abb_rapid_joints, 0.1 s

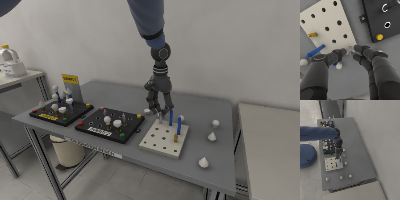R joints -34 128 17 105 -59 24 64, 690 -570 87, 0 1 -100, 42 91 1, 18, tips 0 -21 176, 15 19 178, -15 19 178. Torso joints 604. Base. Camera 101 -799 462, 81 38 -45, 42 -91 -2
MoveAbsJ [-33.9,128.2,16.9,104.9,-58.9,23.8,63.7], vmax, fine, tool0;
g_MoveTo 17.7;
Set_thumb [0.0,-20.7,176.3];
Set_index [15.2,19.5,178.0];
Set_middle [-15.2,19.5,178.3];
Set_torso [604.0];
Set_base [0.0,0.0,0.0];

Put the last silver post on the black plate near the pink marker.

MoveAbsJ [-35.2,128.0,17.0,105.0,-58.0,22.9,64.1], vmax, fine, tool0;
g_MoveTo 10.5;
Set_thumb [0.0,-17.2,176.3];
Set_index [15.2,15.0,178.0];
Set_middle [-15.2,14.5,178.3];
Set_base [0.0,0.1,0.0];
